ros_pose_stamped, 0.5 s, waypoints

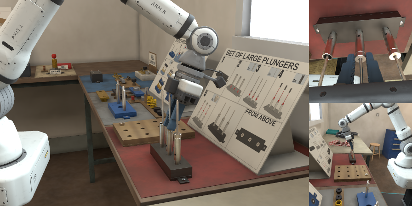R 529 -64 108, -37 -7 -93, 19 -98 0, 19. Camera 403 -899 392, 10 96 -26, 99 -11 -2
pose: {position: {x: 0.5289, y: -0.0643, z: 0.1085}, orientation: {x: 0.977, y: 0.094, z: -0.191, w: 0.018}}
gripper: {position: 0.0186}

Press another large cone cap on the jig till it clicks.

pose: {position: {x: 0.5293, y: -0.0643, z: 0.1173}, orientation: {x: 0.977, y: 0.094, z: -0.191, w: 0.018}}
gripper: {position: 0.0000}
